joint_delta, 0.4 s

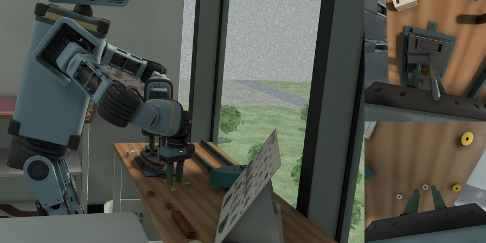R joints 67 61 -81 113 65 -76 -74, 373 -305 843, 0 0 -100, -78 -62 0, 31. L joints 82 12 -100 103 67 -81 12, 333 -13 854, 1 0 -100, 99 11 1, 23. Torso joints 498. Base. Camera 160 -1873 1394, 14 97 -21, 99 -13 6

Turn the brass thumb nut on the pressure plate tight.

L514498484501511516340515 B500500500
